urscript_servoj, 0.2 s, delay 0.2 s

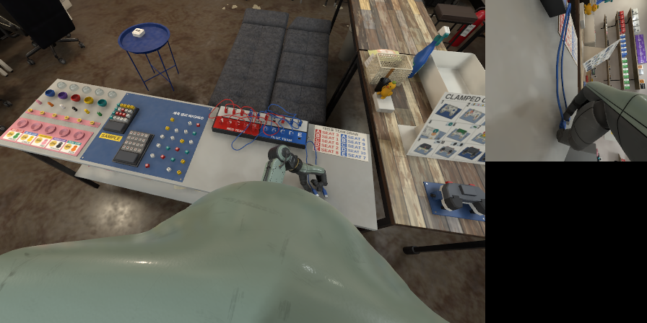R joints 6 5 90 -57 -92 29, 453 -233 17, -55 -45 -71, 60 -80 4, 10, tips 19 35 149, 21 77 151, 8 52 90, -13 49 80. Torso joints 616. Base. Camera 94 14 847, 45 11 -88, 23 -97 0
servoj([0.0964, 0.0847, 1.5646, -1.0035, -1.6089, 0.5090])
rq_move(233)
set_thumb([0.019, 0.035, 0.149])
set_index([0.021, 0.077, 0.151])
set_middle([0.008, 0.052, 0.090])
set_ring([-0.013, 0.049, 0.080])
set_torso([0.616])
set_base([0.000, 0.000, 0.0000])

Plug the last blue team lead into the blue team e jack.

servoj([0.1690, -0.0390, 1.7999, -0.8162, -1.4509, 0.4248])
rq_move(231)
set_thumb([0.020, 0.035, 0.149])
set_index([0.021, 0.077, 0.150])
set_ring([-0.013, 0.048, 0.080])
set_base([0.000, 0.000, -0.0003])
